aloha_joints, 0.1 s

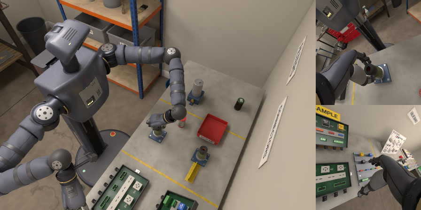R joints 65 89 -46 135 -114 100 -100, 402 -402 236, 0 0 -100, 77 -64 0, 96, tips 15 -12 123, 21 106 124, 4 106 125, -13 107 122, -28 104 102. L joints 96 27 -106 88 131 -88 -111, 438 96 106, 0 0 -100, 97 26 0, 42, tips 15 -18 125, 24 -75 125, 6 -75 125, -10 -42 57, -22 -41 51. Torso joints 727. Base. Camera 738 -434 1141, -29 51 -81, 87 50 0
[1.670, 0.476, -1.856, 1.536, 2.288, -1.542, -1.932, 0.44, 0.015, -0.018, 0.125, 0.024, -0.075, 0.125, 0.006, -0.075, 0.125, -0.010, -0.042, 0.057, -0.022, -0.041, 0.051, 1.139, 1.546, -0.795, 2.355, -1.990, 1.742, -1.750, 1.00, 0.015, -0.012, 0.123, 0.021, 0.106, 0.124, 0.004, 0.106, 0.125, -0.013, 0.107, 0.122, -0.028, 0.104, 0.102, 0.727, 0.000, 0.000, 0.000]

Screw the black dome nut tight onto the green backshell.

[1.673, 0.627, -1.861, 1.662, 2.300, -1.268, -1.566, 0.46, 0.015, -0.018, 0.125, 0.024, -0.075, 0.125, 0.006, -0.076, 0.125, -0.010, -0.041, 0.062, -0.022, -0.040, 0.055, 1.133, 1.551, -0.801, 2.359, -1.995, 1.733, -1.745, 1.00, 0.015, -0.012, 0.123, 0.021, 0.106, 0.124, 0.004, 0.106, 0.125, -0.013, 0.107, 0.122, -0.028, 0.104, 0.102, 0.731, 0.000, 0.000, 0.000]
